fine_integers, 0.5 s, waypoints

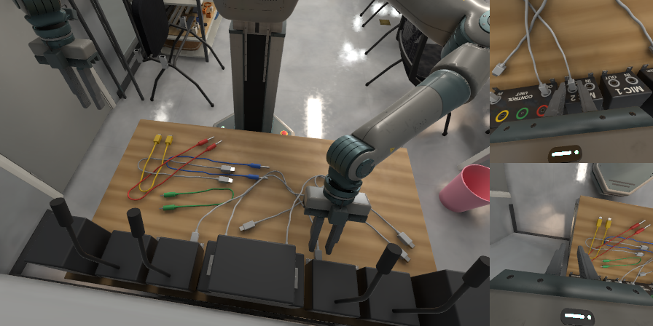R 498 -402 204, 17 0 -99, 0 100 0, 30. L 770 247 68, 44 0 -90, 2 100 0, 30. Base. Camera 933 80 693, -52 -7 -85, -13 99 0
49770,-40180,20396,-6,29711,44,3037,76958,24698,6827,247,26899,7,2957,0,0,0

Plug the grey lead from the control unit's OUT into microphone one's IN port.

49704,-40198,20427,-19,29726,22,3037,71982,17964,10905,6781,26284,-1496,2957,0,-61,-2
